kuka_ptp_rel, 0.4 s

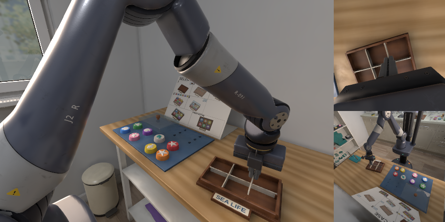R joints 21 42 82 12 43 139, 571 -164 54, 27 5 -96, 20 -98 0, 2. Torso joints 499. Base. Camera 142 -275 388, 61 72 -33, 75 -66 -3

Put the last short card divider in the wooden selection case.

PTP_REL {A1 -0.20, A2 0.06, A3 0.04, A4 -0.04, A5 -0.13, A6 0.21}
GRIP(0.2)
